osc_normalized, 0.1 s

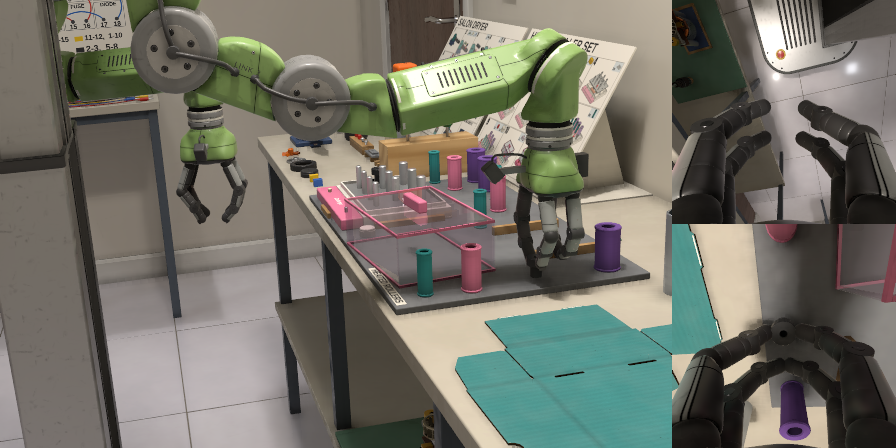R 552 -251 826, 0 0 -100, 0 100 0, 19, tips 18 -18 146, 18 18 146, -18 6 141, -18 -5 141. L 141 182 818, 0 0 -100, -97 26 0, 26, tips 18 21 146, 18 -21 147, -18 -21 146, -18 21 147. Base. Camera 51 -1343 1245, 18 94 -29, 98 -21 -6

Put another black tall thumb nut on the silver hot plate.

[0.014, 0.080, 0.086, -0.001, -0.001, -0.085, 0.93, 0.000, -0.013, 0.006, 0.000, 0.012, 0.012, 0.000, 0.013, 0.006, 0.000, -0.019, 0.006, 0.000, 0.000, 0.000, 0.000, 0.000, 0.000, 0.59, 0.000, 0.000, 0.000, 0.000, 0.000, 0.000, 0.000, 0.000, 0.000, 0.000, 0.000, 0.000, 0.000, 0.000, 0.000]
